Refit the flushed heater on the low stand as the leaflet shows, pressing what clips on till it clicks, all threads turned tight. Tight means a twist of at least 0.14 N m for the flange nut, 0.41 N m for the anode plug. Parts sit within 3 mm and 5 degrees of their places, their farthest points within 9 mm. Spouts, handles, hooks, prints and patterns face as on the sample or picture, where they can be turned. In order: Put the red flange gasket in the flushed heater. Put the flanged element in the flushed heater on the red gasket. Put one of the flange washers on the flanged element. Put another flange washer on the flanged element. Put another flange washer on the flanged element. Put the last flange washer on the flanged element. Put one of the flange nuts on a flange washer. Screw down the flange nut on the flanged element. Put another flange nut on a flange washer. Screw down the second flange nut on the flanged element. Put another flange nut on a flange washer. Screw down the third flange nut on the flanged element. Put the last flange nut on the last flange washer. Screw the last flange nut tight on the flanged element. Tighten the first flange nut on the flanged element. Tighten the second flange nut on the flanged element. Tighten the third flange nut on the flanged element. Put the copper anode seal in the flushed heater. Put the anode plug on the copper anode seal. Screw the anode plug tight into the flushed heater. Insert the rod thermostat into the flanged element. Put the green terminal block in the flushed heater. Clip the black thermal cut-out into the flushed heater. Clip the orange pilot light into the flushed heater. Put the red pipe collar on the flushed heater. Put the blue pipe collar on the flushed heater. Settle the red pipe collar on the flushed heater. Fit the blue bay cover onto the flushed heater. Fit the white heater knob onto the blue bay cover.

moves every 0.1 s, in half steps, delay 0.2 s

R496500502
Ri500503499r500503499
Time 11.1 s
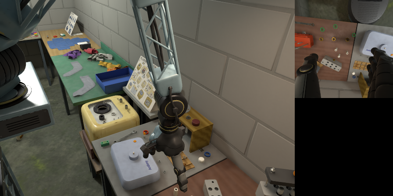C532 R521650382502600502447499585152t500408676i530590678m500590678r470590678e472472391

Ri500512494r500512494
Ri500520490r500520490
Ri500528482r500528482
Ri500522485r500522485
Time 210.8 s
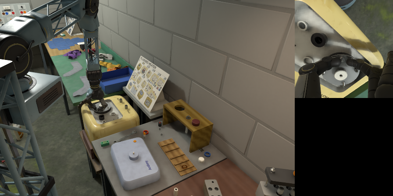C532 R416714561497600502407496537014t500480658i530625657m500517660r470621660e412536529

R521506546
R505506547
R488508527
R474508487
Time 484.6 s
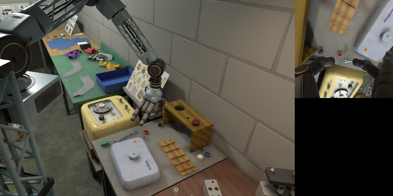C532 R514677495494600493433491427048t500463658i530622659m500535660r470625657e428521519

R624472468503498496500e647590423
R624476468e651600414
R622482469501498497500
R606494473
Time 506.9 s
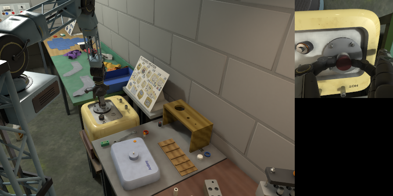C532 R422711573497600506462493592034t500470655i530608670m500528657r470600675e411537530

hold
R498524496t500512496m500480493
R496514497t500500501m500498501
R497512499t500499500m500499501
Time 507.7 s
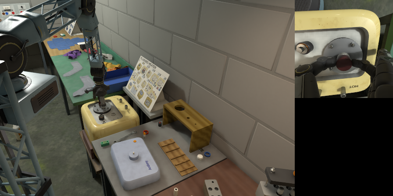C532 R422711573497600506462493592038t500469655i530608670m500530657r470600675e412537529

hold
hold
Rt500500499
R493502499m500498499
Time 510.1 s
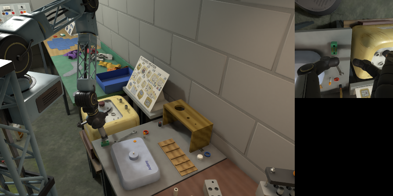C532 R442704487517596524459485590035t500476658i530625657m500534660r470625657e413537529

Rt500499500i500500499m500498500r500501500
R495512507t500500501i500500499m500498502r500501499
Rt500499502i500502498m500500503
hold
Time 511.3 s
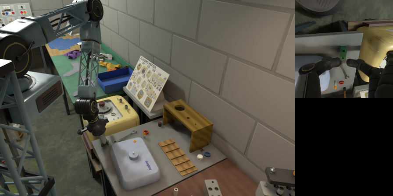C532 R443709481518595524459486590016t500480657i530624658m500518658r470620661e417545529

Ri500505496r500507494
Rr500507494
Ri500503497
hold
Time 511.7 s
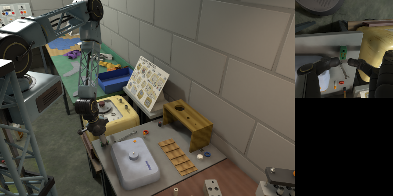C532 R443709481518595524459486590020t500477657i530622660m500520660r470618662e417545529

hold
R491514509
R491522509
R491528509
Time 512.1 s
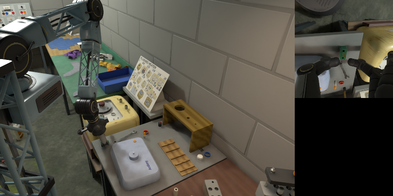C532 R443709481518595524459486590021t500477657i530625657m500520660r470625657e417545529

R493528508
R492524507
R495518507
R495512507
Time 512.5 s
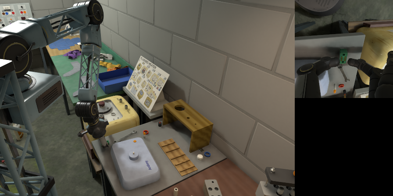C532 R443714481518596523459486590021t500477658i530625657m500520660r470625657e417550530

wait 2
Rt500502500m500498500
Rt500505500m500495500
R493506508
Rt500504500m500495500
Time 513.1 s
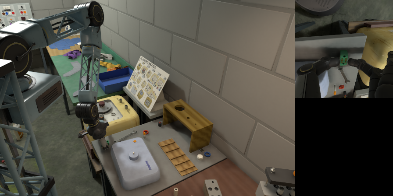C532 R443715481518595524459485590020t500477658i530625657m500520660r470625657e417552530

Rt500499500m500499499
Rt500501499i500498502m500496498r500499501
Rt500503498i500493506m500493496r500495504
Rt500504498m500491496r500491508
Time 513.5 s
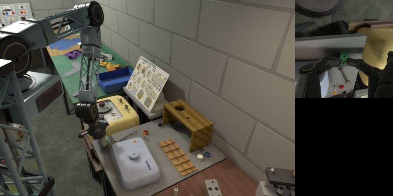C532 R443715481518595524459485590014t500480658i530625657m500517661r470625657e417552530

Ri500492506
Rt500505498i500492506r500492506
Ri500492506m500490495r500492506
Ri500492505r500492506
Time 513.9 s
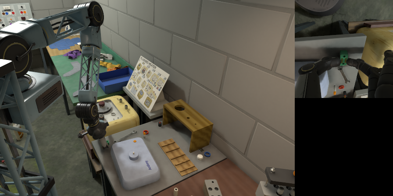C532 R443715481518595524459485590014t500480658i530618663m500517660r470618663e417552530

Ri500492505r500492505
Ri500492505r500496503
Ri500492505
R495504507i500492505r500498501
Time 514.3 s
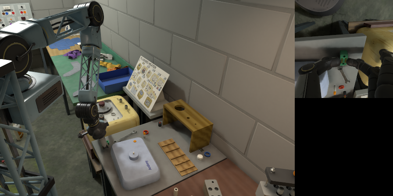C532 R443715481518595524459486590014t500480658i530608669m500517660r470609670e417552530

R495496507i500494503r500500499
R493484508
R493466513501502502500
R496452518499502503500i500498501
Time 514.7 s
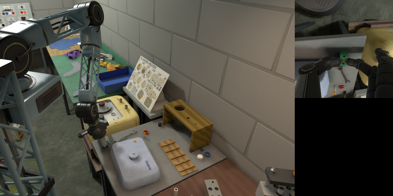C532 R443715481518596523459486590014t500480658i530599675m500517660r470603673e417551530

R499444535492500507500e571398454
R500442555485500510500e567372447
R501446572480500513500
R504454582476502515500
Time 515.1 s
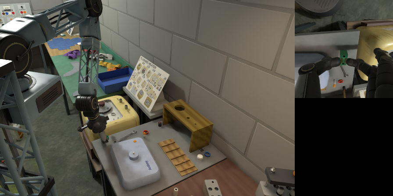C532 R443705484516596522460486591014t500480658i530596676m500517660r470602674e415538529

R508464585476502515500
R507474587475500516500
R505486588475500516500
R507488596476502515500
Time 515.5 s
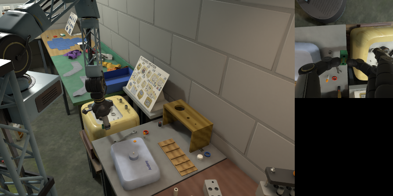C532 R445694498507599508461496592014t500480658i530596676m500517660r470602674e413514522

R500494607476516515500e689514391
R496500614474532514500
R497506611472552511500
R509506607472568504500
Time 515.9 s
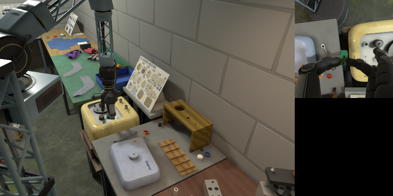C532 R449690515498600490467508594014t500480658i530596676m500517660r470602674e432507511

R508506594475578496500
R504506578481586486500
R499506553483592477500
R498504529484596475500
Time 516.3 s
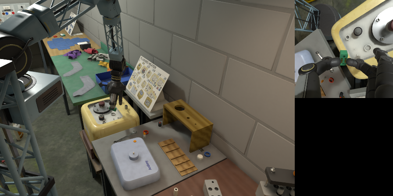C532 R451690537486596475511526596014t500480658i530596676m500517660r470602674e436517513

R498504513485598472500
R498504505485600469500
R496504505484600470500
R496502505485600472500
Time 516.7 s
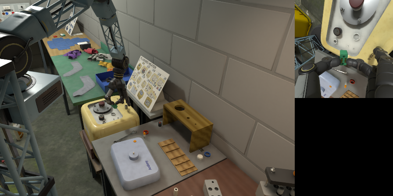C532 R451690544484595474573529562014t500480658i530596676m500517660r470602674e426520520

R497508504485600472500e522526499
R498514501485596472500e524534503
R496524502486592474500e525542504
R496532505486586475500e528550505
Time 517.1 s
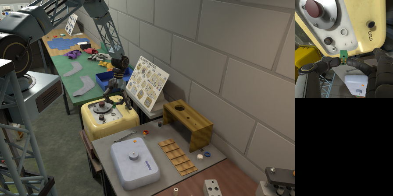C532 R451690544485595474599514493014t500480658i530596676m500517660r470602674e414522525

R496540502487578477500e535562506
R498546501488570479500e543564504
R497546504491554484500t500506497i500499500m500491496e550560500
R497542504494536489500
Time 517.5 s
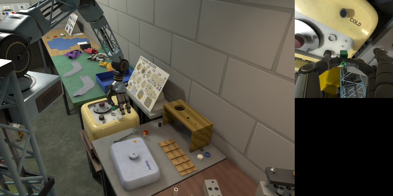C532 R451696544485595474576494435014t500480658i530596676m500517660r470602674e405529530

R497534504496520493500
R497526504
R497516504
R498508501500500500500
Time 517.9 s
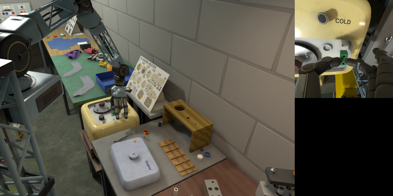C532 R451704544485595474552485416014t500480658i530595676m500517661r470602674e402538532

hold
R496504502
hold
hold
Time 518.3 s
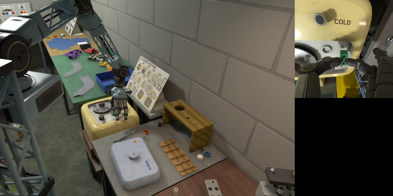C532 R451706544485595474552485416014t500480658i530595676m500517661r470602674e402539532

hold
R500502500
R499502498
hold
R496502502
hold
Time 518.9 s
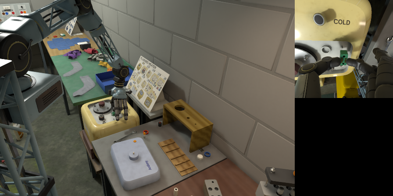C532 R451706543485595474552485416014t500480658i530595676m500517661r470602674e402539532

hold
R496510502500502500500t500508495i500502499m500487493r500507495
R496518502t500510494i500501499m500483490
R496526502501502502500t500511494r500507496
R496528502503500501500i500499500m500482490
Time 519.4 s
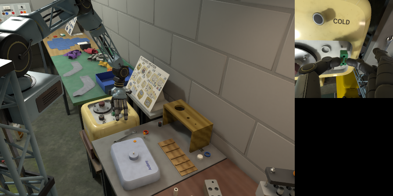C532 R451706543485596474551485415014t500480658i530595676m500517661r470602674e402539532

R496528502
R495526503r500503498
R496522505
R497518504
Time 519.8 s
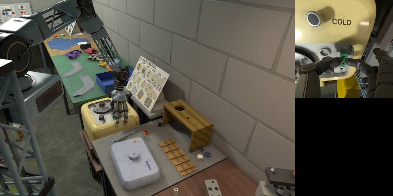C532 R451711543485596476551487415014t500480658i530595676m500517661r470606672e404543532

R498516501500502500500
R498516501
R496516502500500500500
R496516502
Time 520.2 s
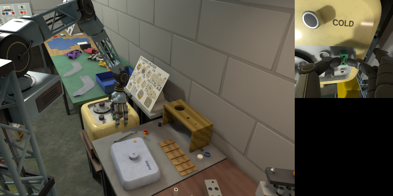C532 R451714543485596476551487415014t500480658i530595676m500517661r470605672e405545533

R496516502
R496518502
hold
hold
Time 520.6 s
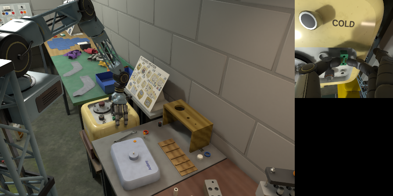C532 R451715543485596476551487415014t500480658i530595676m500517660r470605672e405547533

hold
R498510501t500505498m500490496r500501499
R498504501t500501500m500499500r500501500
Rt500499500m500501500
Rr500502499
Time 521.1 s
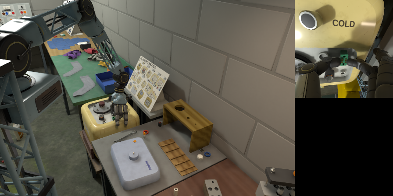C532 R451715543485596476551487415014t500480657i530595676m500517660r470605672e405547533

Rt500498500m500502500
Rt500498500i500502499m500503500
Rt500497500m500503500r500501500
R496502502t500497500
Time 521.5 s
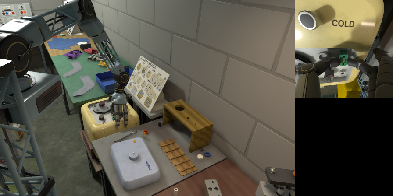C532 R451715543485596476551487415017t500479657i530595676m500518660r470606671e405547533

Rt500499500i500503499r500502499
Ri500515492r500508494
R497502504t500499501i500520489m500501500r500507495
R497488504i500519488r500512491
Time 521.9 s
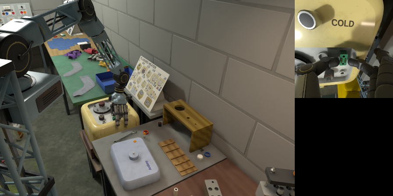C532 R451715543484596476551487415021t500476657i530598674m500521660r470607671e405546533

R503472501500502500500i500514490r500511492
R525460486505510493500i500509493r500509492
R553458468508520486500i500506495r500506495
R581462453512528480500i500503497r500505496
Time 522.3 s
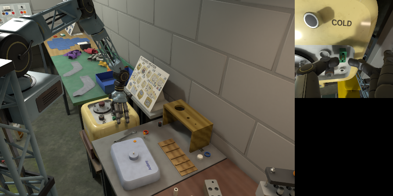C532 R452711542485596477550487414023t500476658i530620661m500522660r470620662e405543532

R600472445513532477500
R607480441509534475500i500503497
R607486441509534475500
R607488446508534473500
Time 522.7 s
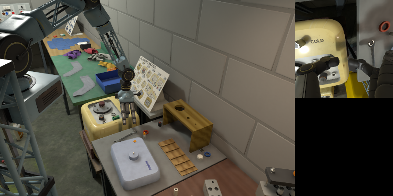C532 R470704532495599488529489405023t500475658i530621660m500522660r470624658e413531528

R612488447505534472500
R616488461504534470500
R616492479502534471500
R614496508501532472500
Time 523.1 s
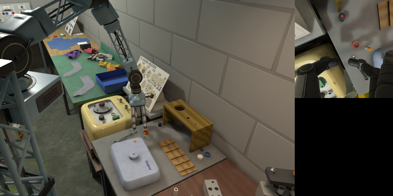C532 R495700520511599492503492400023t500475658i530622659m500522660r470625657e423526523

R605506533499530473500
R579526543497526474500
R550544537497522479500
R521548522498514485500
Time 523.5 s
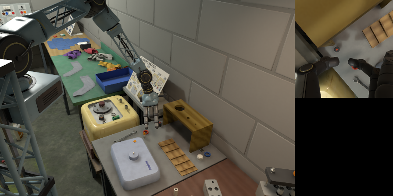C532 R519699522527596488478494403023t500475658i530622659m500522660r470625657e420536526

R506542511500506491500
R497526506500502496500
hold
hold
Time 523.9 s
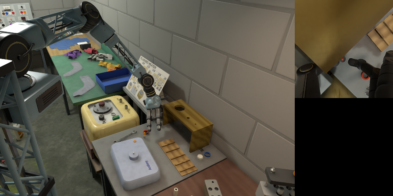C532 R524708524534593484469495405023t500475658i530622659m500522660r470625657e412555531

hold
hold
hold
hold
R496504505
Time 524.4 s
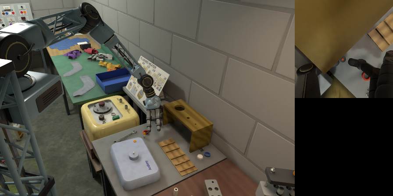C532 R524708525534593485469496405023t500475658i530622659m500522660r470625657e412556532

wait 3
R496512505
R497520506
R496526505
R497526504
R496522502
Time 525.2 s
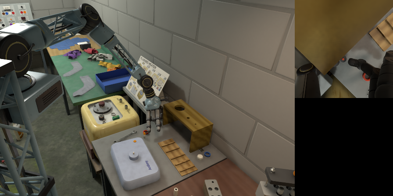C532 R524710525534593485469496405023t500475658i530622659m500522660r470625657e412558532

R496516505
hold
hold
Rt500502500i500502498m500498500
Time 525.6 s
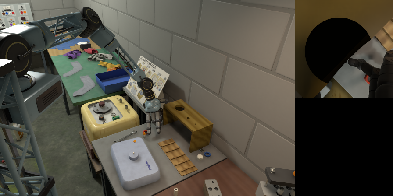C532 R524714525534593485469496405023t500475658i530622659m500522660r470625657e412561531

Rt500505500m500495500
Rt500505500m500495500
Rt500505500m500495500
Rt500504500m500495500
Rt500501498m500495497r500499501
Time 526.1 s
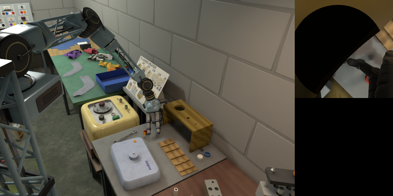C532 R524714525534593485469496405016t500479658i530622660m500518660r470625657e412561531

Rt500506495i500499500m500486492r500495504
Rt500512492i500496503m500478486r500493506
R497504504t500514491i500493505m500477485r500493506
Rt500515491i500494504m500476485r500492506
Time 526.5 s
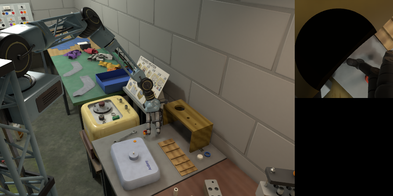C532 R523714525534593485469496405015t500479658i530621661m500517661r470624658e412561531

Rt500516491i500496503r500492506
Rr500492506
Ri500501499r500492505
Rr500492505
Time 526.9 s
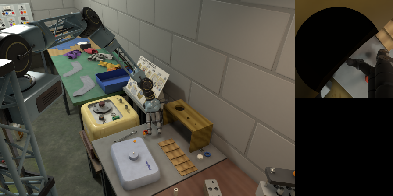C532 R524714525534593485469496405015t500479658i530607671m500517660r470614666e412561531

hold
Rr500494504
R497498504
R496492502
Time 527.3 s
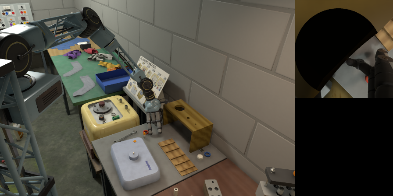C532 R524714525534593485469496405015t500479659i530604673m500517660r470605671e412561531

R493484504i500505497r500499500
R489480504m500476486r500501499
R482478505
R480482502t500516490r500498501
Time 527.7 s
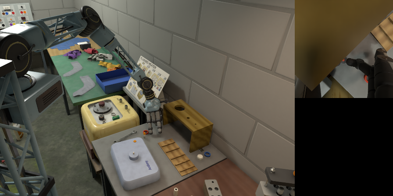C532 R523712525534593485469496405014t500479659i530603673m500517660r470601674e412559532

R482486505
R486490503
hold
hold
